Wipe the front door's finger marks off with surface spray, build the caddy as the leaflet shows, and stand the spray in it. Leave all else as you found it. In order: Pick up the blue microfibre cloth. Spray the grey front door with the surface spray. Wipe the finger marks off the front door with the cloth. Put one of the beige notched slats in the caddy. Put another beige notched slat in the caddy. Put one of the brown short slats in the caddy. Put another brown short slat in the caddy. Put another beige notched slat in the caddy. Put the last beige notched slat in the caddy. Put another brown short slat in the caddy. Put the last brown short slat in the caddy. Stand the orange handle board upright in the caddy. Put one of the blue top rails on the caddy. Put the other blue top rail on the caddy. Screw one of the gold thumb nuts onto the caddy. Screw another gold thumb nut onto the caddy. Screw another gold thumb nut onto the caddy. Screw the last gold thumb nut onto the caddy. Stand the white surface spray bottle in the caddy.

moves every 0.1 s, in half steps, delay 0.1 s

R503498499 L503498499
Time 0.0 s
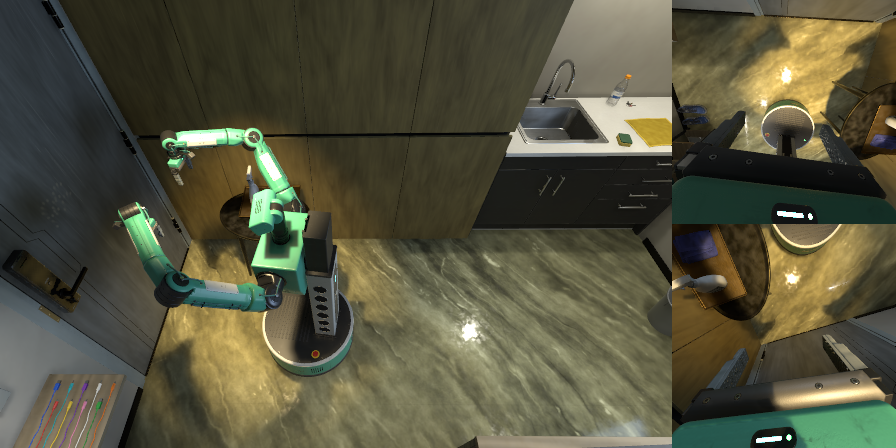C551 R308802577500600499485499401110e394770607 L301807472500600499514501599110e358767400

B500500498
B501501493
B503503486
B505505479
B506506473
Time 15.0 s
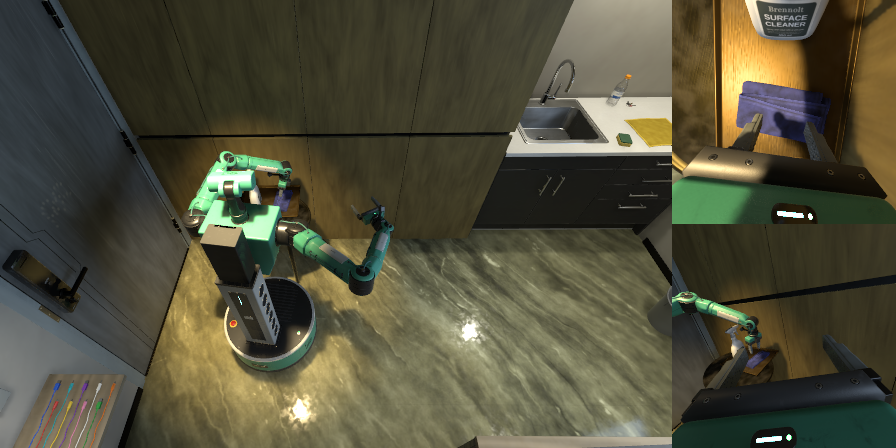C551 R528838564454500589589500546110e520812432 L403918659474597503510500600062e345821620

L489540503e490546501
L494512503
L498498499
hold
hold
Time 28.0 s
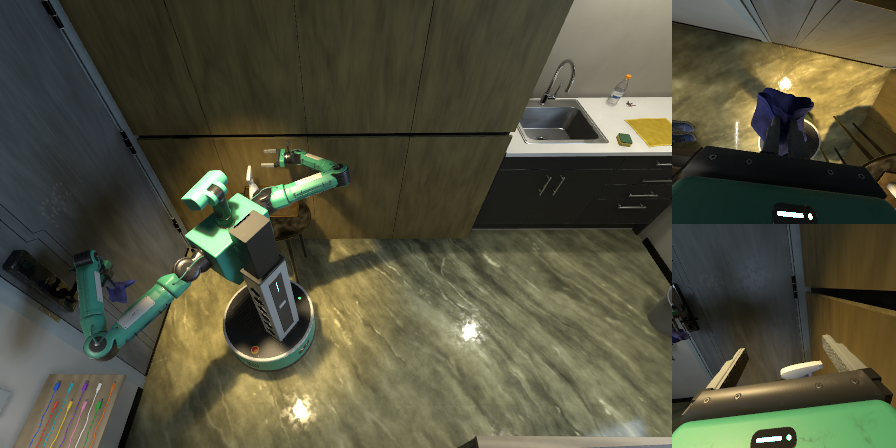C551 R388838654400500500500500600110e501812586 L237858455500600500500500600012e273828374

R495542504500498500497
R489586510500498500494
R486606515500496500500
R486606515500496500497
R486606513
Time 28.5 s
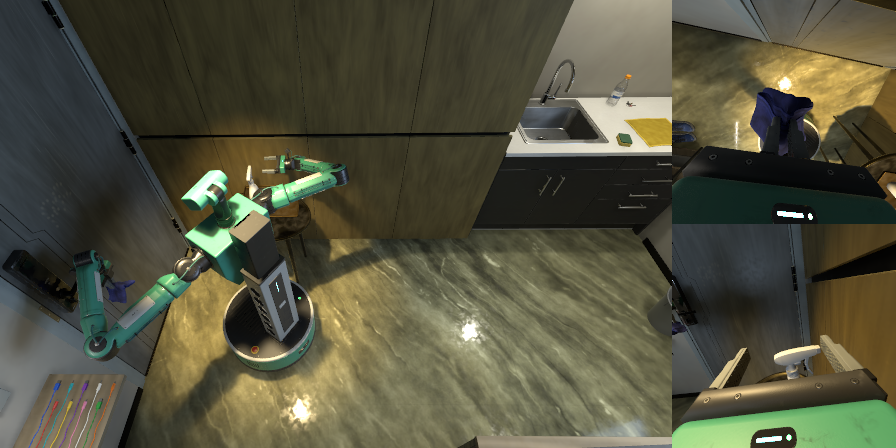C551 R385859657400500497497500600101e498820596 L237858455500600500500500600012e273829374

R486604513500498500497
R487602514500496500500
R488594512
R493560508
R497522501
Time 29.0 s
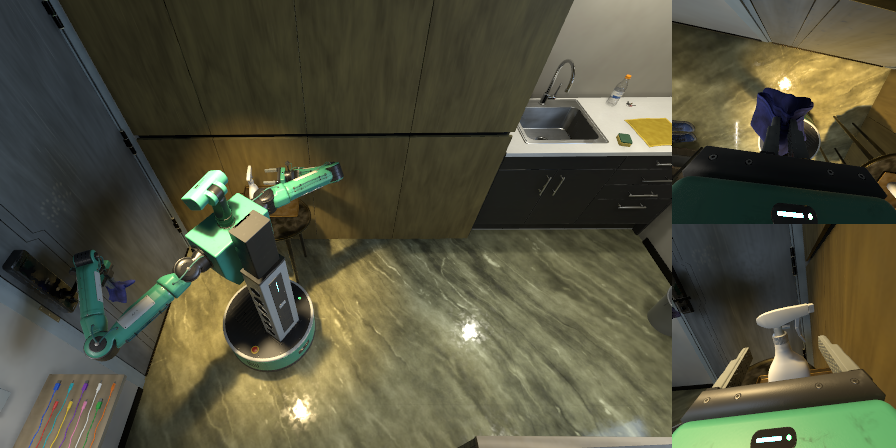C551 R381883660400499495495500600098e490829610 L237858455500600500500500600012e273829374

hold
hold
hold
hold
hold
R503498499
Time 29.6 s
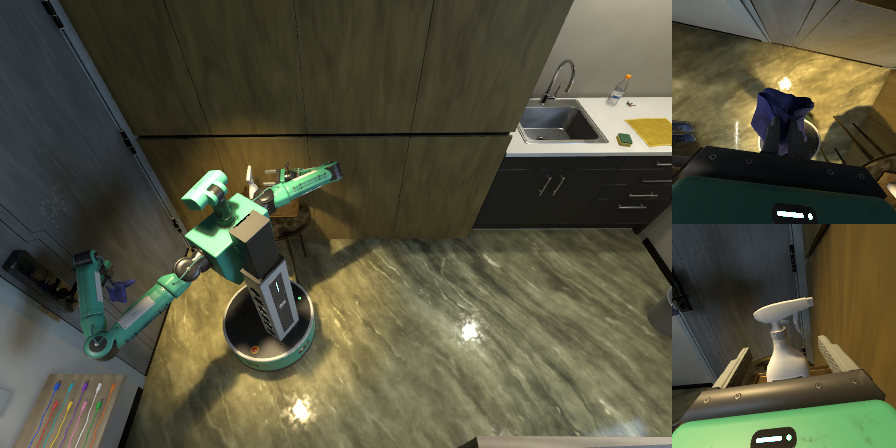C551 R381884660400500496496500600098e490829610 L237858455500600500500500600012e273829374

R502498501
hold
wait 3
R465512500502498501500
R430524501503496502500
R410528503503494502500e438506579
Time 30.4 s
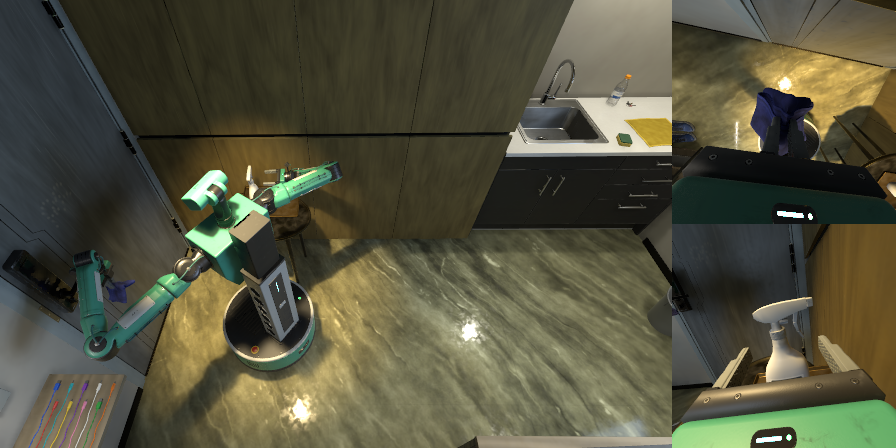C551 R376885660400499494494499600098e486830617 L237858455500600500500500600012e274829374

R417526503503496502500e428490583
R432516497e439488564
R443504495e455494545
R450496494e465496533
R455498494
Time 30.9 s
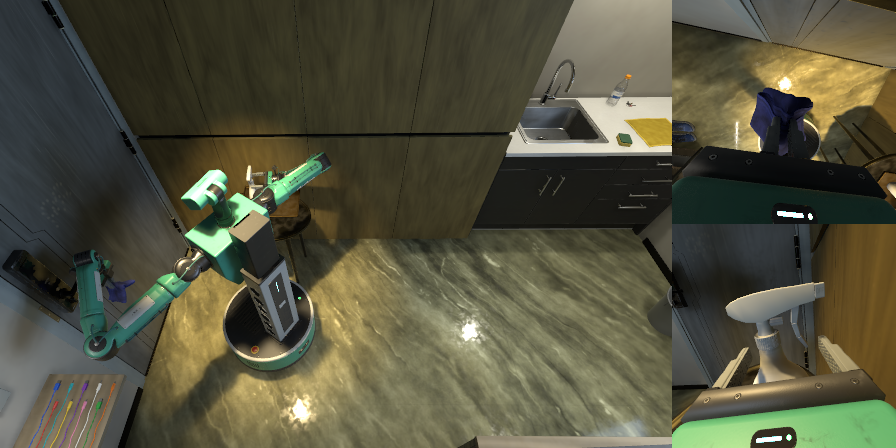C551 R357890660400498492492497600098e471828632 L237858455500600500500500600012e274829374

R471498497
R489498498
hold
hold
hold
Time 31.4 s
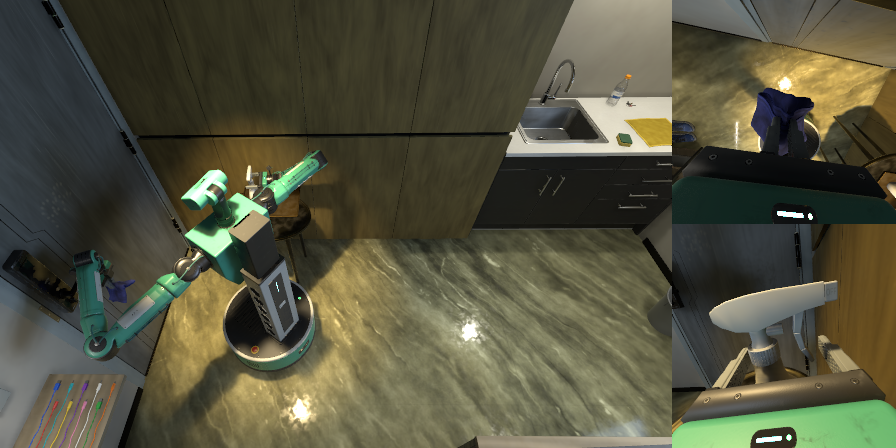C551 R352890660400498492492497600098e469829634 L237858455500600500500500600012e274828374

hold
R503498499500500500469
hold
hold
hold
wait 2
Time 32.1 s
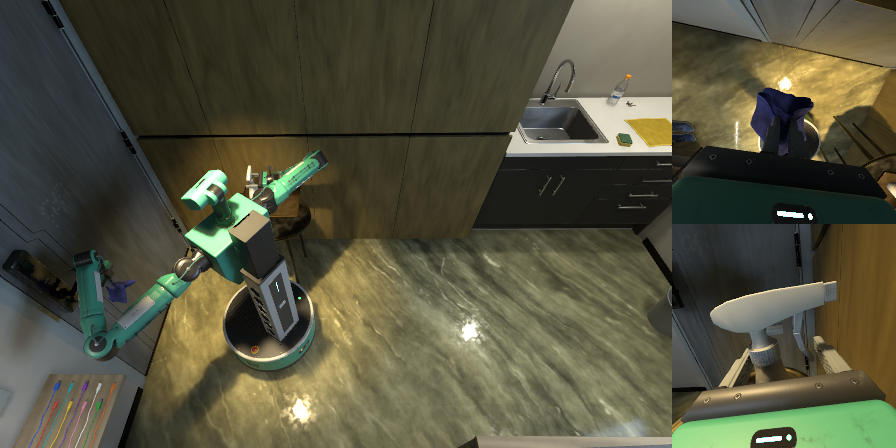C551 R352890660400499492492498600069e469829634 L237858455500600500500500600012e274828374

hold
hold
R500492500
R500480500
R500462496
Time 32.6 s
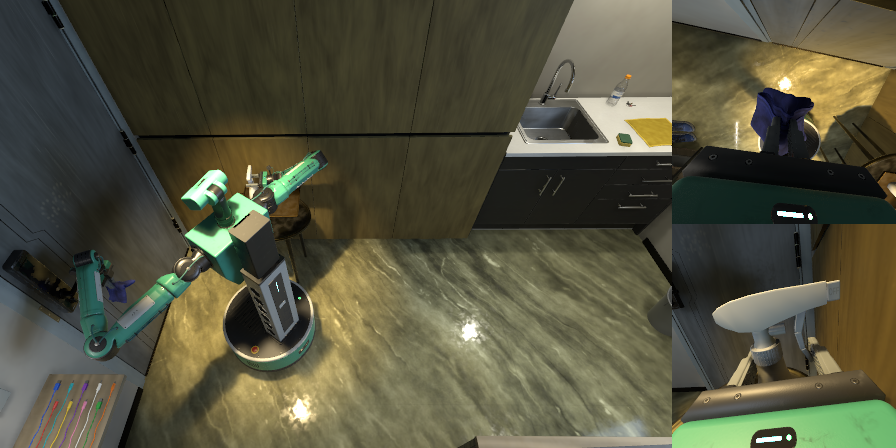C551 R352890660400499492492498600070e469829634 L237858455500600500500500600012e274828374

R501446487502500501496
R501434482
R500424479
R500438484
R501468491
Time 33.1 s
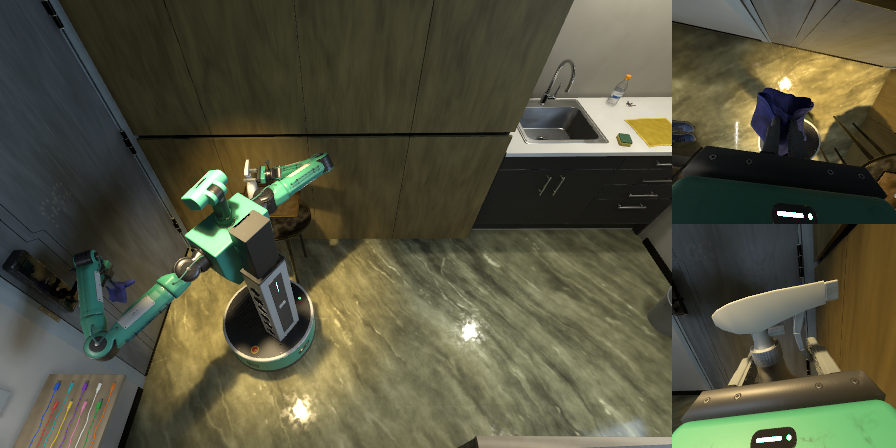C551 R352873656400499492492497600068e479827625 L237858455500600500500500600012e274828374

hold
hold
hold
hold
hold
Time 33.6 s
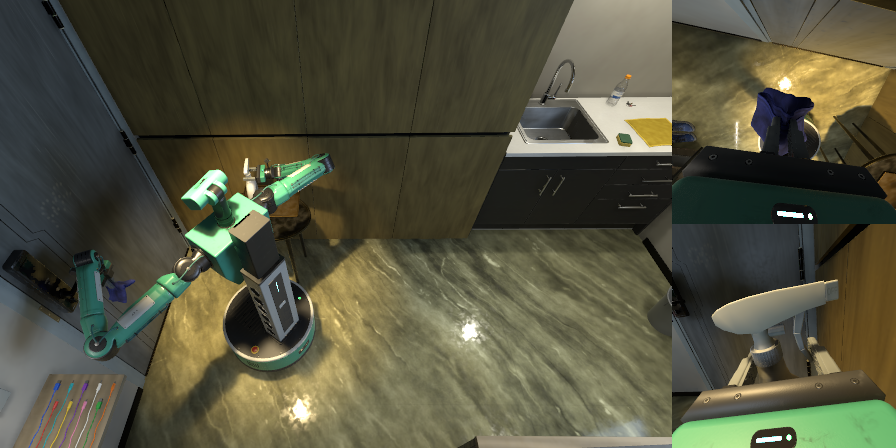C551 R352873656400498492492497600068e479827625 L237858455500600500500500600012e274828374

hold
hold
hold
hold
hold
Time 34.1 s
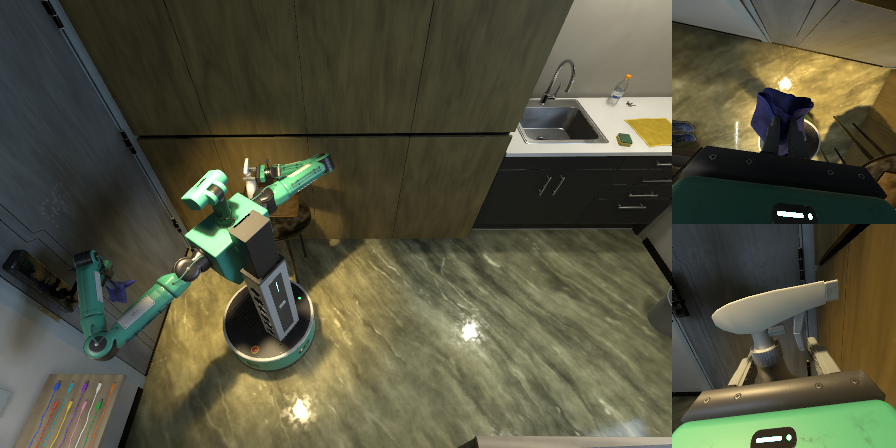C551 R352873656400498492492497600068e479827625 L237858455500600500500500600012e274828374

hold
hold
hold
hold
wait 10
R486464469498494499500 L498480503500498512500
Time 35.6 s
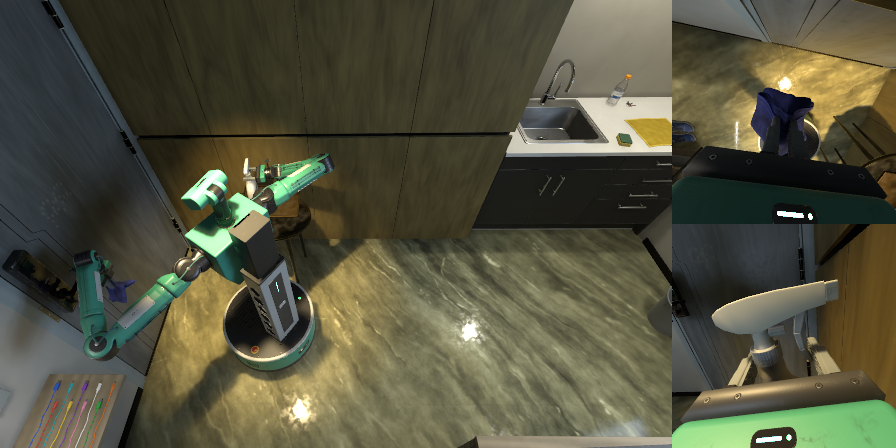C551 R352873656400498492492497600068e479827625 L237858455500600500500500600012e274828374

R471432439498488499500 L496460511501498522500
R464418423498484499500 L495450513501500526500
R463420425498484499500 L495450513501500526500
R464422426498484499500 L492452514498498527500
R464420426500484500500 L494452515498498527500
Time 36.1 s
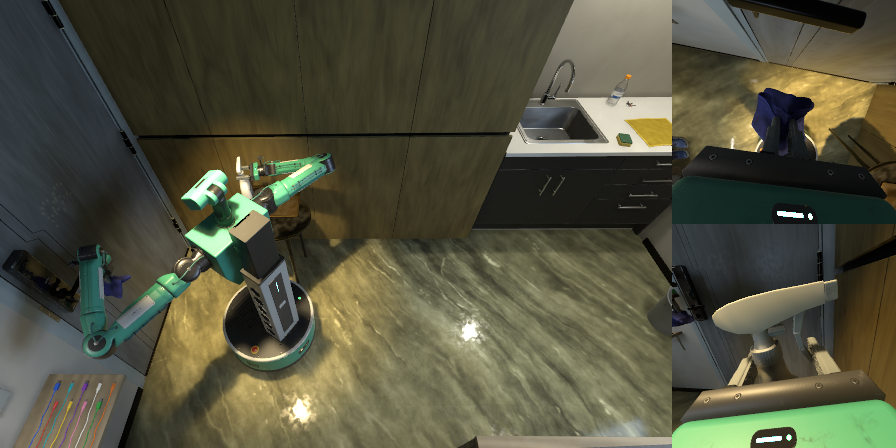C551 R343856640402500481481499598068e481824623 L235847459481598501501499600012e271825376

R464420426500484500500 L495450513501500526500
R462424427498484499500 L495450513501500526500
R460430426498486499500 L495452513501500526500
R456438425500484500500 L494452515501500526500
R450444422499480502500 L495450513501498526500
